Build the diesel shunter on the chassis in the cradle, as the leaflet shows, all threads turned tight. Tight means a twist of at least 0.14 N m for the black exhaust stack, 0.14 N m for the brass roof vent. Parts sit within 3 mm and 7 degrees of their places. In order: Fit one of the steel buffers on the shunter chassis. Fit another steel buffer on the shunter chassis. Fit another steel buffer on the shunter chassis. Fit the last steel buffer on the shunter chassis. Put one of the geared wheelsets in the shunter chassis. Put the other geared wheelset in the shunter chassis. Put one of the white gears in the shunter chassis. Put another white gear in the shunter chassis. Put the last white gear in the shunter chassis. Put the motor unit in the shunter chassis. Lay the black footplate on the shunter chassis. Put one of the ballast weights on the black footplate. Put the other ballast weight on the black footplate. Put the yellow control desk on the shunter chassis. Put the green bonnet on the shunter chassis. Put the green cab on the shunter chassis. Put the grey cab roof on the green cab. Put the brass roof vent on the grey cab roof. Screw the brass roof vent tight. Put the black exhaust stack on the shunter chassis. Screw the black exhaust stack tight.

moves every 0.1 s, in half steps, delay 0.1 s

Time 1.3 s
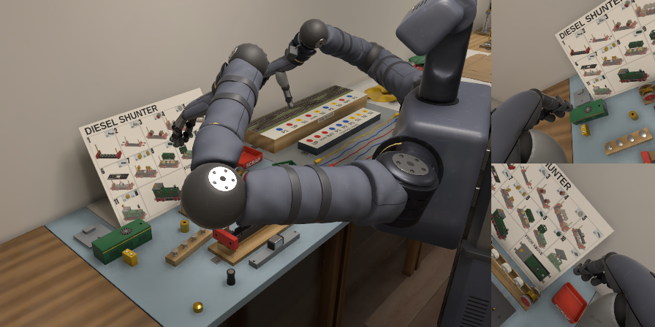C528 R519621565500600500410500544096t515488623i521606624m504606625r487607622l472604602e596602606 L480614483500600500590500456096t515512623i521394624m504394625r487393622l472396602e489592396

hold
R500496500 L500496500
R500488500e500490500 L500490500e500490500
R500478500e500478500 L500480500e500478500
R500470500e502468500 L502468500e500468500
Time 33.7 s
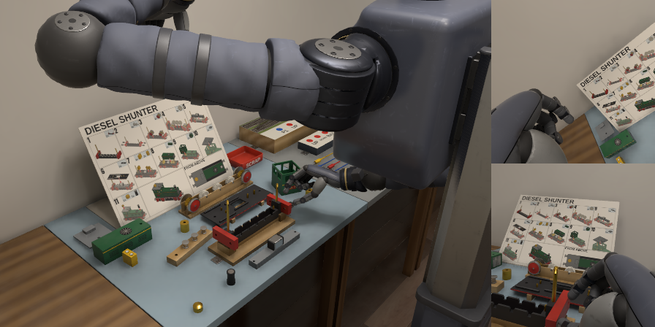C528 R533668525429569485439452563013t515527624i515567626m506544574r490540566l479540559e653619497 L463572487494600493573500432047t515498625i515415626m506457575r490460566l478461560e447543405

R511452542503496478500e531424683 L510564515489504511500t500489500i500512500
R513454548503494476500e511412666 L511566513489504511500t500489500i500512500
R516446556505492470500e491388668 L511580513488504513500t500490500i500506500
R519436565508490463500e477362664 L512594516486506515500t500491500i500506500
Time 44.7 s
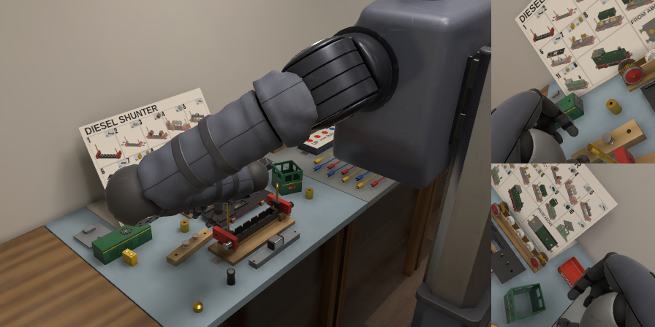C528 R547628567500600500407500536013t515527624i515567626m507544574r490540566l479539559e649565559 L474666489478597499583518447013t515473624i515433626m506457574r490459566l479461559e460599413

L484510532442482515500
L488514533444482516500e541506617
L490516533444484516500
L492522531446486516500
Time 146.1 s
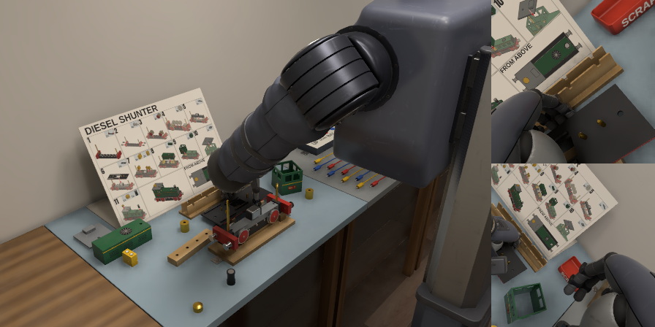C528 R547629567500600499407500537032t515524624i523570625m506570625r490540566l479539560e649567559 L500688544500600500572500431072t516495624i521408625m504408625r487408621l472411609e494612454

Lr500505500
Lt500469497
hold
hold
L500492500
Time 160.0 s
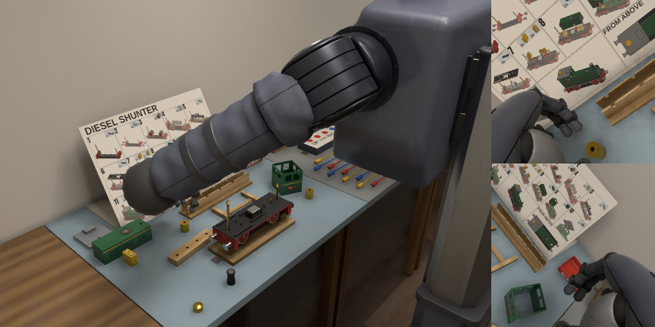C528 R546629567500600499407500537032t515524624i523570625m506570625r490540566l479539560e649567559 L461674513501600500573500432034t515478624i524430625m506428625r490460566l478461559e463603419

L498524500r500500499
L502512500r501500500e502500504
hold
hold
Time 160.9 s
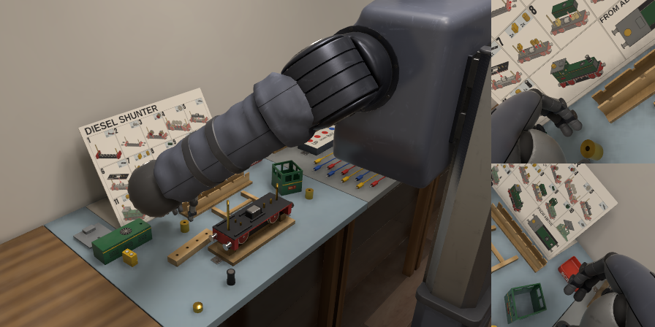C528 R547629567500600499407500537032t515524624i523570625m506570625r490540566l479539560e649567559 L461680513500600500573500432035t515479624i524429625m506428626r490460566l478461559e465604421

L500530502
L500530500
L500524500
L500512500
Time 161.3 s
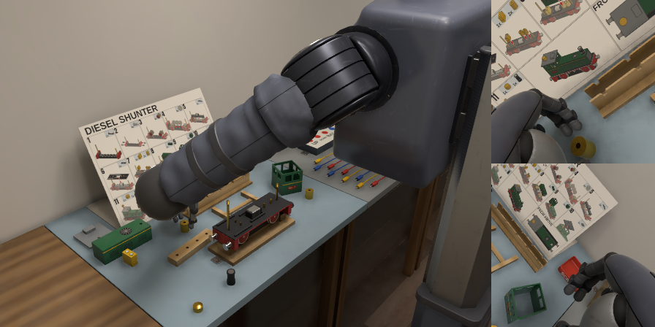C528 R547629567500600499407500537032t515524624i523570625m506570625r490540566l479539560e649567559 L461686513500600500573500432035t515479624i524429625m506428626r490460566l478461559e467607422

hold
hold
L500500498t500496500i500504500m500505500
Lt500495500m500506500
Li500505500m500506500
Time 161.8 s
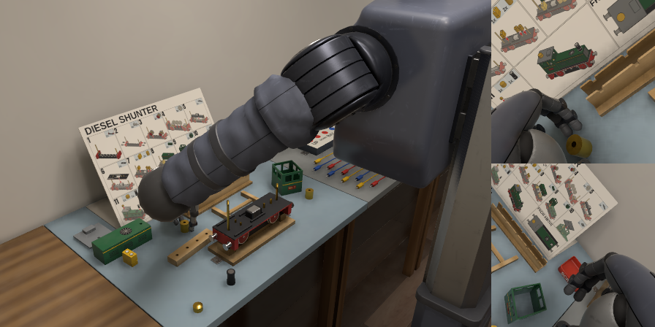C528 R547629567500600499407500537032t515524624i523570625m506570625r490540566l479539560e649567559 L461687513500600500573500432032t515477624i524430625m506430626r490460566l478461559e468607422

Lt500496500i500505500m500506500
Lt500496500i500505500m500506500
Lt500496500i500505500m500506500
Lt500496500i500505500m500506499
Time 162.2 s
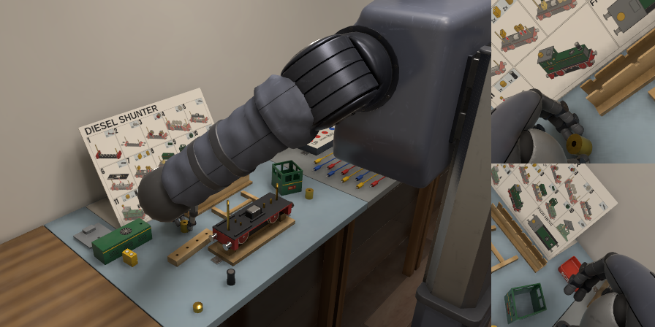C528 R547629567500600499407500537032t515524624i523570625m506570625r490540566l479539560e649567559 L461687513500600500573500432020t515472624i524437625m506438626r490460566l478461559e468607422

Lt500501500i500505500m500501499
Lt500497499i500501499m500502499
Lt500491498i499502499m500504498r500500498l501500499
Lt501488497i499502499m500505498r500500497l501500497
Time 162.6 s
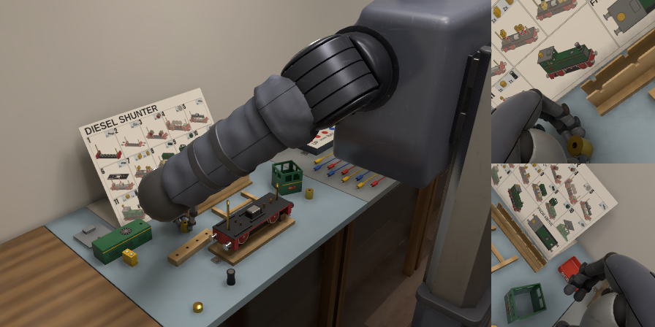C528 R547629567500600499407500537032t515524624i523570625m506570625r490540566l479539560e649567559 L461687513500600500573500432018t515473624i524439625m506439625r490460566l478461559e468607422

Lt501491498m500504499
Li500504499m500505499r500500497l501500497
Lr500500497
Ll500500498
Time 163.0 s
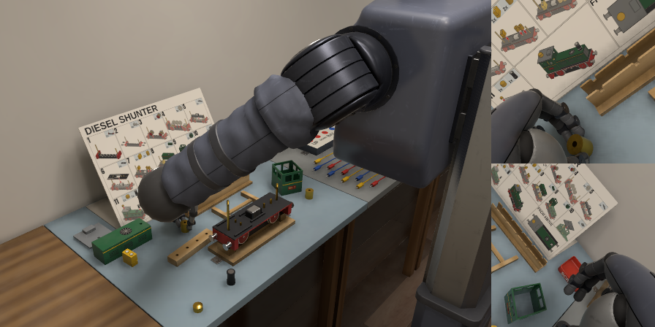C528 R547629567500600499407500537032t515524624i523570625m506570625r490540566l479539560e649567559 L461687513500600500573500432017t516471624i524438625m507440626r490460562l479460556e468607422

Lt500491498m499505498r500500497l500500498
Li499504499l500500498
L500498500r500499497l500499498
L500488500l500499498
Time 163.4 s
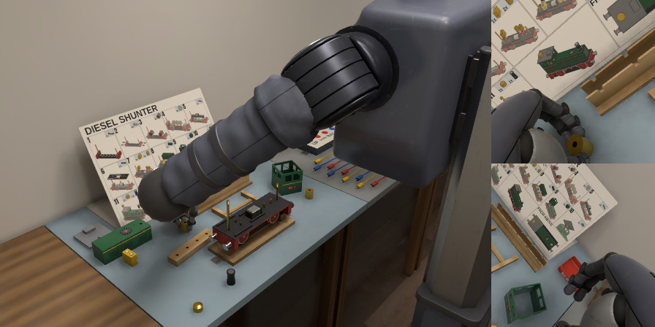C528 R547629567500600499407500537032t515524624i523570625m506570625r490540566l479539560e649567559 L461687513500600500573500432016t516471624i524439625m506440626r490460559l479460553e468607422

L500474500
L510460501r500499499l500499499e484484496
L526452503500502500500e484484496
L556454506500506500500t500489497i499505498r500499499l500499499e494492501
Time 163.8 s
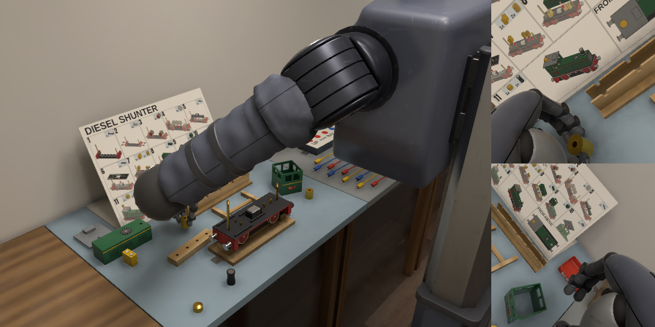C528 R546629567500600499407500537032t515524624i523570625m506570625r490540566l479539560e649567559 L462681513500600500573500432016t516471624i524438626m506440626r490459557l478459552e465605421

L582458507500508500500t500488497i499506498m500506498r500499499e505502509
L596460509500508500500e512508517
L600464507500508500500r500498499e515510524
L602466510500510500500e519512530
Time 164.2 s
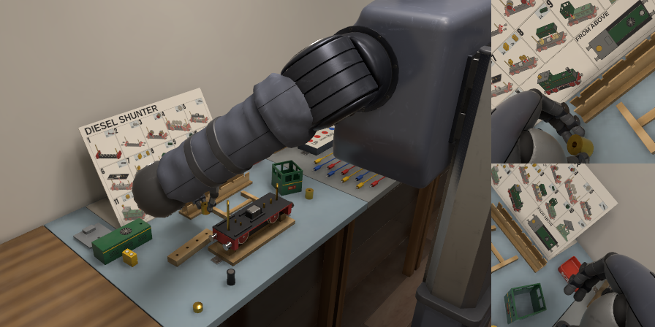C528 R547629567500600499407500537032t515524624i523570625m506570625r490540566l479539560e649567559 L480672515500600500569501428016t515470624i524439625m506440626r490458556l478458551e467606424

L602466510500510500500e522514535
L600466507498508500500e526514539
L600466507498508498500e529512542
L596466509500508498500e533510542
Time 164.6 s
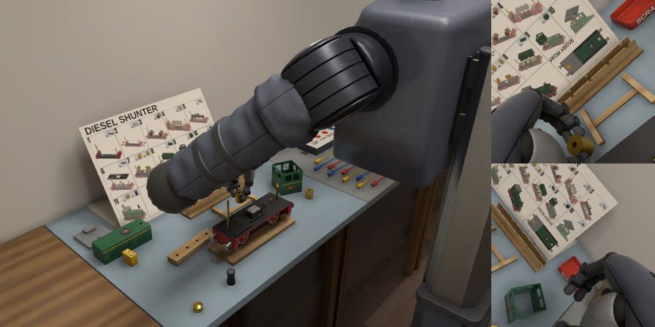C528 R547629567500600499407500537032t515524624i523570625m506570625r490540566l479539560e649567559 L502664517500600500564500423016t515470624i524439625m506440626r490457556l478458551e472609433

L584474508500508500500e534510540
L552498504
L524520503500502500500
L506520501500502500500
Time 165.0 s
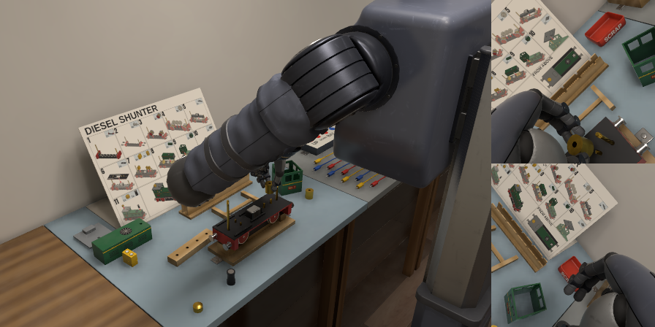C528 R547629567500600499407500537032t515524624i523570625m506570625r490540566l479539560e649567559 L517661519500600500561500421016t515470624i524439625m506440626r490457556l478458551e478611438

hold
hold
hold
L500502500498500504500
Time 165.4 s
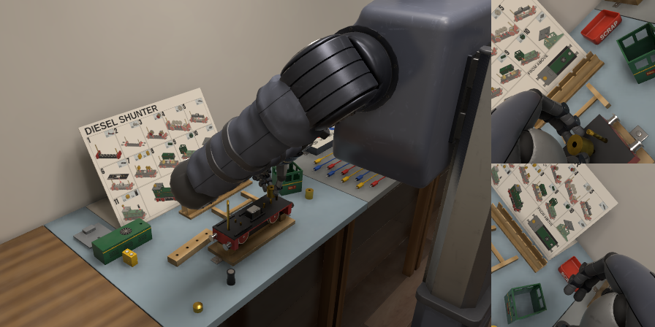C528 R546629567500600499407500537032t515524624i523570625m506570625r490540566l479539560e649567559 L518663519500600500560500420016t515470624i524439625m506440626r490457556l478458551e478612438

L500506500495500506500
L500510500498500504500
L500516500
L502518500
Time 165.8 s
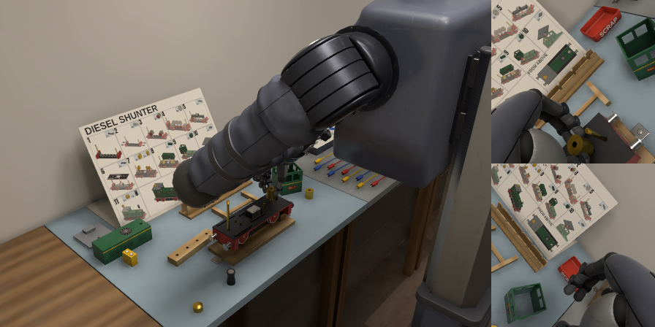C528 R547629567500600499407500537032t515524624i523570625m506570625r490540566l479539560e649567559 L518665519497600498560500420016t515470624i524439625m506440626r490457556l478458551e480612439

L500516500
L500514500
L500514500
hold
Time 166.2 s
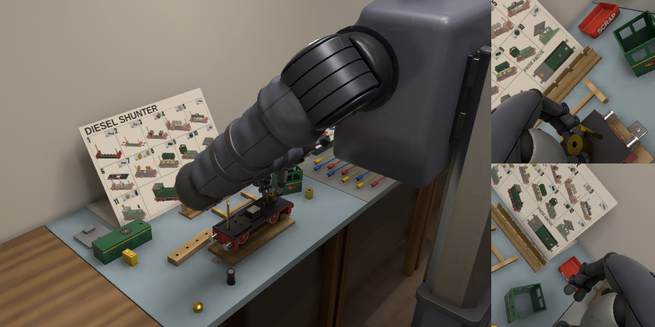C528 R547629567500600499407500537032t515524624i523570625m506570625r490540566l479539560e649567559 L518669519497600498560500420016t515470624i524439625m506440626r490457556l478458551e481613438

L500502498
hold
hold
L500502500t500491498i499504499m500504498
Lt500497499i500501499m500501499
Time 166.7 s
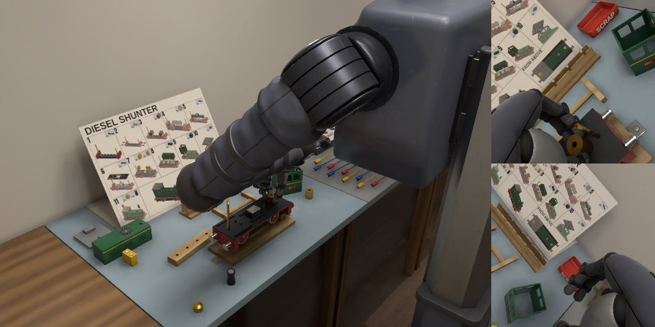C528 R547629567500600499407500537032t515524624i523570625m506570625r490540566l479539560e649567559 L518669519497600498560501420016t515471624i524439625m506440626r490457556l478458551e481613438

Lt500501500i500499500m500499500
Lt500502500i500498500m500498500
Lt500503500i500497500m500497500
Lt500504500i500496500m500496500
Lt500506500i500493500m500491500r500502504l501502504
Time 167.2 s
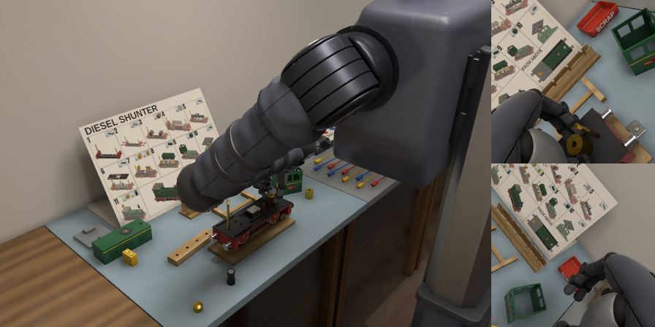C528 R547629567500600499407500537032t515524624i523570625m506570625r490540566l479539560e649567559 L518670519497600498560500420022t515474624i524436625m506437626r490457556l478458551e481613438

Lt500503500l500501503
Lt500501500r500502507l501502506
Lr500500504l500501503
R500502500500502500500t500498500i500502500m500502500 L500496500r500500504l500500503
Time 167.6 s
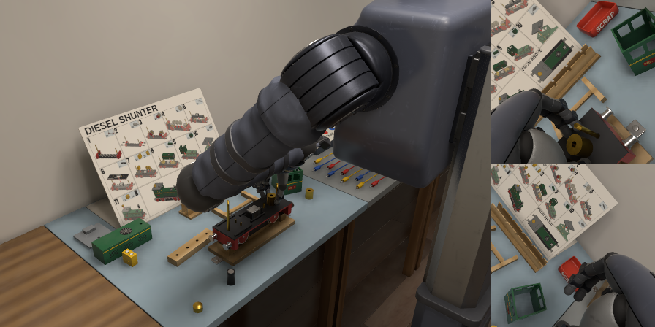C528 R547629567500600499407500537032t515524624i523570625m506570625r490540566l479539560e649567559 L518670519497600498560500420033t515477624i524430625m506429626r490459562l478460556e481613438

R500510498500510500500 L500482500l500500502
R501520492500522500500 L496464498r500500502l501501502e487486507
R501534488500538500500 L485448486l501501502e474480499
R502544486500552500500 L471438475r500501501e462476482
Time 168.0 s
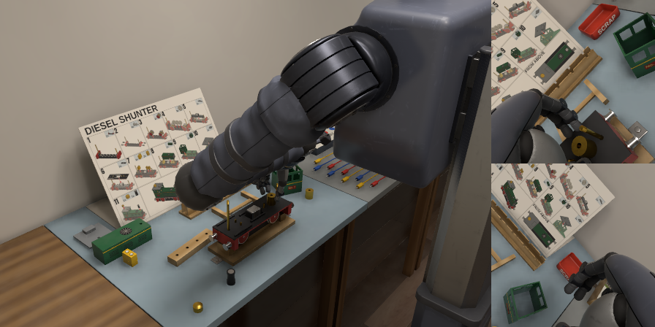C528 R547632566500600499412500548035t515522624i523572626m506572625r490540566l479539560e648571559 L517664518497600498560501420033t515477624i524430625m506429626r490459565l479461559e478611438

R502552484500560498500 L451444456500502500500m500501499r500501501e448472458
R502554482500564498500 L434456440498504500500e439468435
R500556482502564500500 L427462433498504498500e439464421
R502556484502564498500 L425464435e443460415
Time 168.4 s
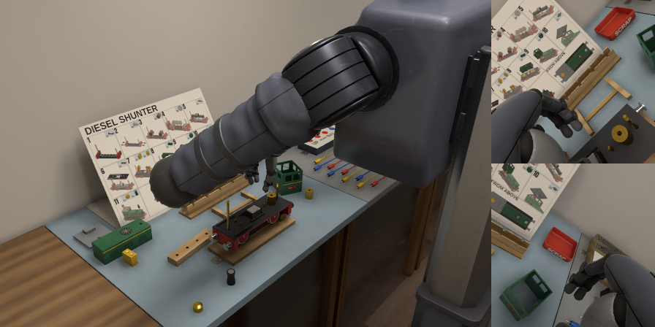C528 R547643562499600499443500582035t515522624i523572626m506572625r490540566l479539560e641589556 L506653507497600498559500419032t515477624i524430625m506430625r490460566l479461559e465604425

R504556484500566498500 L427464435498504500500e450456412
R502556482500566500500 L427464435498504500500e456450408
R502558482500564498500 L429466435500504498500e465444403
R502558482500564498500 L427466435500504498500e473440400
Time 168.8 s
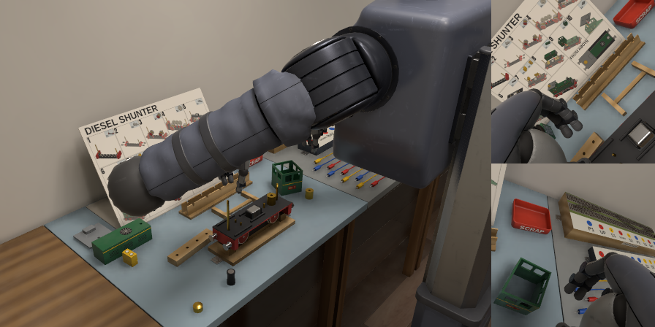C528 R548656559499600499489500599035t515522624i523572626m506572625r490540566l479539560e630608548 L490645493498600498556499417032t515477624i524430625m506430625r490460566l479461559e456593404

R502556482500564498500 L425466435e481438399
R504556482500564500500 L425468435500504500500e491436398
R504558484500560500500 L425470435500506498500
R504558484500552498500e456538459 L425470435500506498500
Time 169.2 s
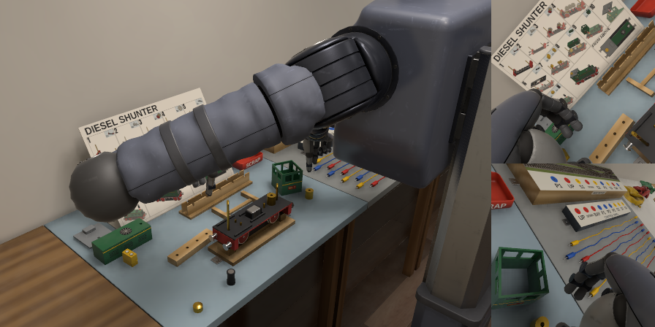C528 R549669555499600500537501593035t515522624i523572626m506572625r490540566l479539560e619621537 L473638478498600498554499416032t515477624i524430625m506430625r490460566l479461559e454579381

R501552490500530498500 L425472433500504498500
R500542498500510500500 L427472433502504498500
R500524500 L431474438502506500500
R500508500 L438478443502506500500
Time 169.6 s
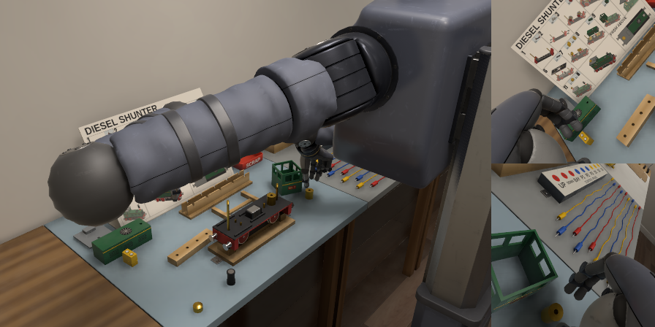C528 R549679554500600500555500584035t515522624i523572626m506572625r490540566l479539560e615624533 L457631463500600499550500414032t515477624i524430625m506430625r490460566l479461559e461565362

L451482454
L465488468
L481494486
L494498497500502500500
